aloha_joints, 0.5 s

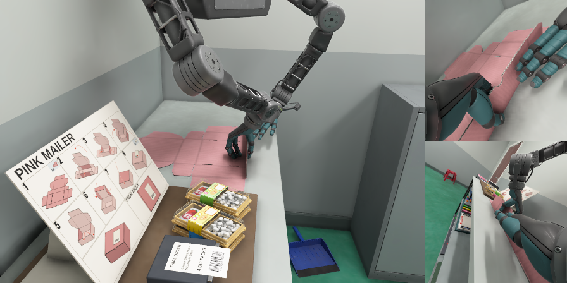R joints -59 38 -11 94 -80 51 37, -62 -244 810, -3 27 -96, -11 96 27, 29, tips 55 104 75, 27 143 96, 4 153 102, -18 145 98. L joints -37 6 -73 79 -68 -72 105, -74 -68 817, -15 -2 -99, -98 -13 15, 25, tips 15 -24 123, 20 -60 123, 4 -68 122, -13 -68 122. Torso joints 577. Base. Camera -717 851 1358, 60 -69 -40, -75 -66 1
[-0.652, 0.101, -1.278, 1.385, -1.179, -1.248, 1.833, 0.26, 0.015, -0.024, 0.123, 0.020, -0.060, 0.123, 0.004, -0.068, 0.122, -0.013, -0.068, 0.122, -1.031, 0.659, -0.187, 1.636, -1.393, 0.885, 0.649, 0.31, 0.055, 0.104, 0.075, 0.027, 0.143, 0.096, 0.004, 0.153, 0.102, -0.018, 0.145, 0.098, 0.577, 0.000, 0.000, 0.000]

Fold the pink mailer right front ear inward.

[-0.644, 0.100, -1.270, 1.368, -1.166, -1.231, 1.839, 0.38, 0.016, -0.019, 0.124, 0.021, -0.071, 0.125, 0.004, -0.072, 0.125, -0.013, -0.068, 0.122, -0.927, 0.827, -0.154, 1.612, -1.417, 0.963, 0.711, 0.31, 0.056, 0.104, 0.074, 0.027, 0.143, 0.096, 0.004, 0.153, 0.102, -0.018, 0.145, 0.097, 0.576, 0.000, 0.000, 0.000]
